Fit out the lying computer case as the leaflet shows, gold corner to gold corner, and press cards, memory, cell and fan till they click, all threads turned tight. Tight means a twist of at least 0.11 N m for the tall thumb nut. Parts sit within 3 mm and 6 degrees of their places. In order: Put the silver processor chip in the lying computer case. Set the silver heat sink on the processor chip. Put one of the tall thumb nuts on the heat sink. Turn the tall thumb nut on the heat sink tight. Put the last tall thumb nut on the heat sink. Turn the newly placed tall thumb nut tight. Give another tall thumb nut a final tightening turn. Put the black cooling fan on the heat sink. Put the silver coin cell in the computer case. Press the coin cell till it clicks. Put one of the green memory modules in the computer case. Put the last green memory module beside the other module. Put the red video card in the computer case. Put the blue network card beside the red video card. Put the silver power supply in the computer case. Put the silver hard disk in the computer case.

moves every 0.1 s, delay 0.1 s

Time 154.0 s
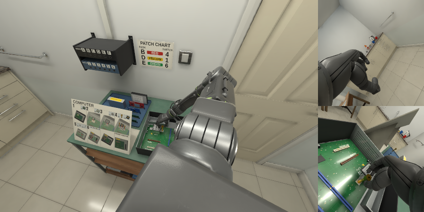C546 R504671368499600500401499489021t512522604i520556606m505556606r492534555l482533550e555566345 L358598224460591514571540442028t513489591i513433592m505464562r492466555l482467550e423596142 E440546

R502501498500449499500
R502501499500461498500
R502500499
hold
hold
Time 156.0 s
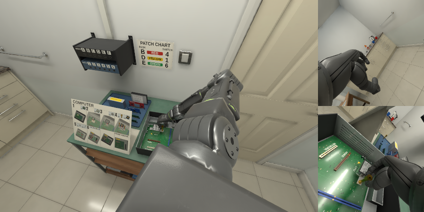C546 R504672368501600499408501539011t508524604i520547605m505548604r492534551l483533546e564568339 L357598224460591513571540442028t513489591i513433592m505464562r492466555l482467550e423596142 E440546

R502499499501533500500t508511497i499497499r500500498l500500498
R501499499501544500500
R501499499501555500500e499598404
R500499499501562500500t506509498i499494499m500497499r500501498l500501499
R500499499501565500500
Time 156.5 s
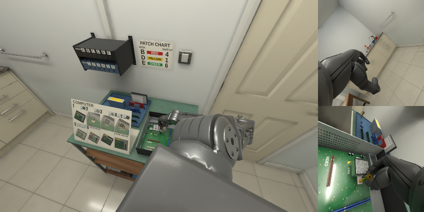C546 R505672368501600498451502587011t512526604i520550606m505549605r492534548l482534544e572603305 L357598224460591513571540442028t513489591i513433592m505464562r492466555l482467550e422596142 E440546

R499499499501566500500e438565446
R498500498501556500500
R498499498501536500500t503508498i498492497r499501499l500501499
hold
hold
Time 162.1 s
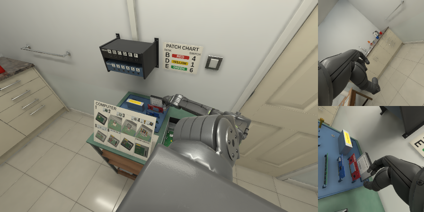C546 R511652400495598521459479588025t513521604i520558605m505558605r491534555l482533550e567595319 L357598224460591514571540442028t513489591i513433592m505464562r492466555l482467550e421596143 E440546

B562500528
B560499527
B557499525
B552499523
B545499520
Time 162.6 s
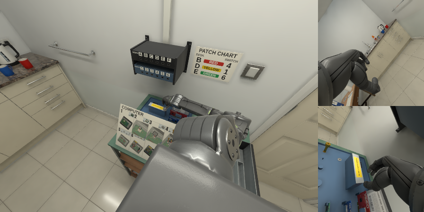C546 R511652400496598521458479588025t513521604i520558605m505558605r491534555l482533550e570594318 L358598224460591513571540442028t513489591i513433592m505464562r492466555l482467550e422596142 E440546

B538499517
B529500513
B520500509
B509500504
R502498498
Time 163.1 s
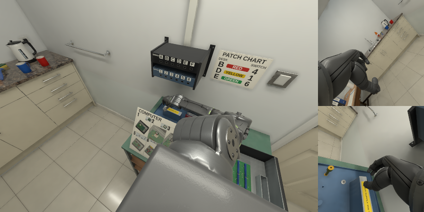C546 R512652400496598521458479588025t513521604i520558605m505558605r491534555l482533550e573594316 L358598224460591513571540442028t513489591i513433592m505464562r492466555l482467550e424596141 E440546

hold
hold
hold
hold
R490507498499495497500t500498500i500502500m500502500
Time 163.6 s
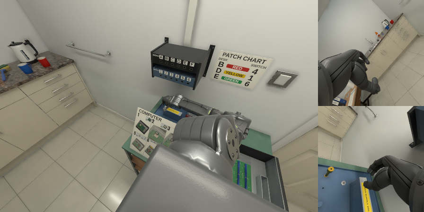C546 R511652400495598522458478588025t513521604i520558605m505558605r491534555l482533550e571595317 L357598224460591514571540442028t513489591i513433592m505464562r492466555l482467550e422596143 E440546

R481514495498489495500
R470522492495482493500
R462527491492477493500
R458530489489476494500
R459529490487477496500
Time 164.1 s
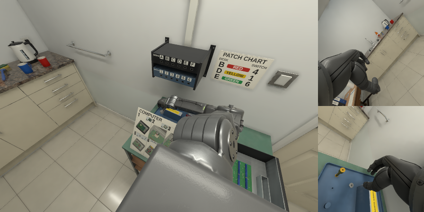C546 R500661398500599514439488578029t512519604i520560605m505560605r491534555l482533550e564589330 L357598224460591514571540442028t513489591i513433592m505464562r492466555l482467550e423596143 E440546

R468525491488482498500
R478519494491487500500
R488511495495493501500
R494504497
R498500498499499500500
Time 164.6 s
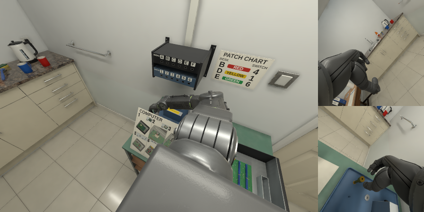C546 R488670394500600501423500564029t512519604i520560605m505560605r491534555l482533550e554586338 L358598224460591513571540442028t513489591i513433592m505464562r492466555l482467550e423596142 E440546

hold
hold
R501505499
R502511498500500501500
R503515498
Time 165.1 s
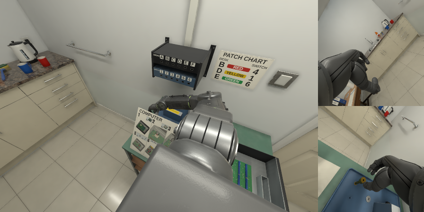C546 R488671394501600500423501563029t512519604i520560605m505560605r491534555l482533550e553588338 L358598224460591513571540442028t513489591i513433592m505464562r492466555l482467550e423596142 E440546

R502515498
R501512499
R500508499
R501505499
hold
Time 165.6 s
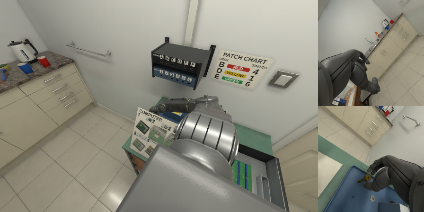C546 R489677394500600500423500563029t512519604i520560605m505560605r491534555l482533550e551591337 L358598224460591513571540442028t513489591i513433592m505464562r492466555l482467550e423596142 E440546

hold
R500499499
hold
Rt500503500i500498500m500497500
Rt500505500i500496500m500495500
Rt500505500i500496500m500495500
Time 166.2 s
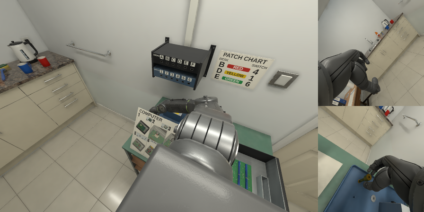C546 R489677394500600500423500563024t513521604i520558605m505557605r491534555l482533550e550592337 L358598224460591513571540442028t513489591i513433592m505464562r492466555l482467550e423596142 E440546

Rt500504500i500496500m500495500
Rt500504500i500496500m500495500
Rt500504500i500496500m500495500
Rt500504500i500495500m500495500
Rt500499500i500495500m500495500
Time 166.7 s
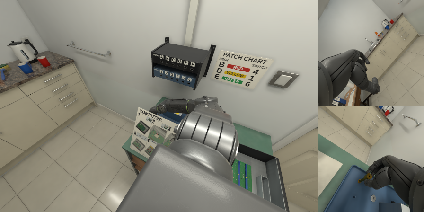C546 R488677394500600500423500563013t513526605i520552605m505550606r491534555l482533550e550592337 L358598224460591514571540442028t513489591i513433592m505464562r492466555l482467550e423596142 E440546

Rt500503499i499499500m500499499
Rt501510497i499499499m500498498r500500499l500500499
Rt502515495i499497498m500497497r500500497l501500498
Rt501513496i499495498m500495498
Ri499493498m500494498r500500498l501500498
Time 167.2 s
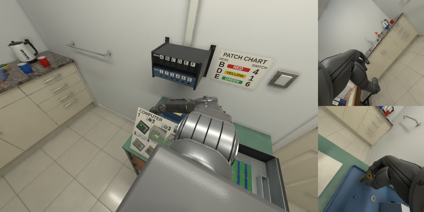C546 R489678394500600500423500563011t513528604i520553605m505550605r492534553l482533548e550592337 L358598224460591513571540442028t513489591i513433592m505464562r492466555l482467550e423596142 E440546

Rt500510497r500500498l501500498
Rt500506499i499495499m500497499r500500498
Rt500507498r500500498l500500498
Rr500500498l500500498
Rr500500498
hold
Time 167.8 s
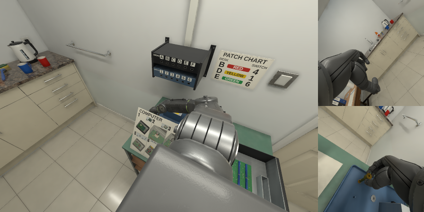C546 R489677394500600500423500563011t513527604i520552606m505549605r492533549l482533545e550592337 L358598224460591513571540442028t513489591i513433592m505464562r492466555l482467550e423596142 E440546

hold
Rr500501499l500501499
R501498499
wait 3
R501497499r500501499l500501499
R501494499
R501489499
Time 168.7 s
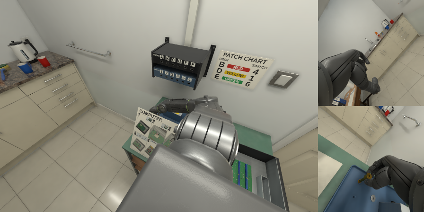C546 R489677394500600500423500563011t513527604i520552606m505549605r492535548l482535543e551591337 L358598224460591513571540442028t513489591i513433592m505464562r492466555l482467550e423596142 E440546

R501485499
R500478503502501501500
R499472508504502501500
R497465518508505503500
R494461526512508504500
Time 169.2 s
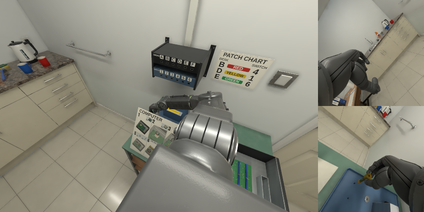C546 R488667397499600504424496565011t513527604i520552606m505549605r492535548l482535543e554585338 L358598224460591513571540442028t513489591i513433592m505464562r492466555l482467550e423596142 E440546

R490458531514511506500
R487456529514514505500t500509498i500495498r499501500
R483453516509516503500t500510497i500494498m500496498
R480451500503518500500t501511497m500495498r500501499
R480457484497515497500i499494498
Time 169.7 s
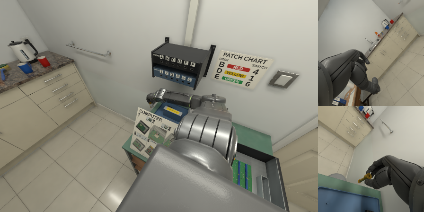C546 R482648407496598520439482577011t512527604i521552605m505549605r491536547l482535543e555590335 L358598224460591513571540442028t513489591i513433592m505464562r492466555l482467550e423596142 E440546

R484467476493511495500
R490481480
R496491489496502497500
hold
hold
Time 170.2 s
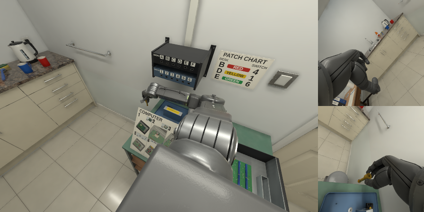C546 R478640401503599514447490584010t512527604i521552605m506549605r492536547l482535543e554589337 L358598224460591514571540442028t513489591i513433592m505464562r492466555l482467550e423596142 E440546

hold
B499500499
B493501492
B483504479
B470507463
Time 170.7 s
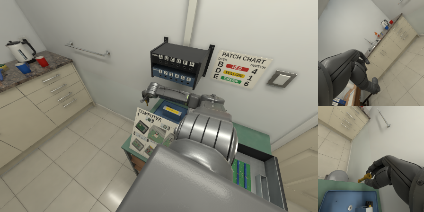C546 R479640400504599513447491584010t512527604i521552605m506549605r492536547l482535543e556589335 L358598224460591513571539442028t513489591i513433592m505464562r492466555l482467550e425596141 E440546

B458510448
Rt502507498i499496499m499497499 B449513437
B444515429
B441516426
B441516425
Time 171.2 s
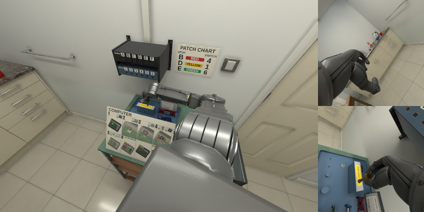C546 R478640400503599513447490584011t513527604i520552605m505549605r492536547l482535543e553589336 L358597224460591513571540442028t513489591i513433592m505464562r492466555l482467550e423596141 E440546

B443516429
B449514436
B457511447
B468507460
R498501500500500500500 B481504475
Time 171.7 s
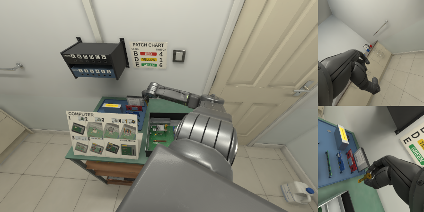C546 R477639401503599513447490584011t513527604i520552605m505549605r492536547l482535543e552589338 L357597224460591514571540442028t513489591i513433592m505464562r492466555l482467550e421596143 E440546

hold
Rt500507498i499495498m500498499
hold
hold
hold
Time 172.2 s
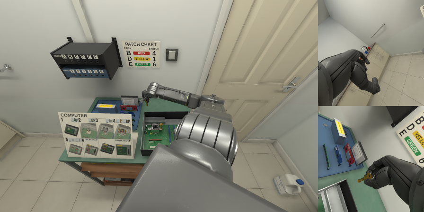C546 R478640400503599513447491584011t513527604i520552605m505549605r492536547l482535543e555589336 L358598224460591513571540442028t513489591i513433592m505464562r492466555l482467550e424596142 E440546

hold
R502498498
hold
hold
R501497499497498500500
